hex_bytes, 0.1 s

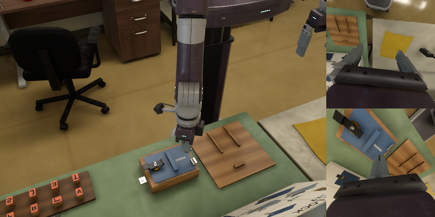R 59 709 560, 2 100 2, 26 -2 97, 2. L 454 494 763, 0 100 0, 95 0 30, 94. Base. Camera 818, -1 70 72, 100 2 0

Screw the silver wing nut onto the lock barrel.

8A57C18077FA8005C5FFF800800800800800800000800800800
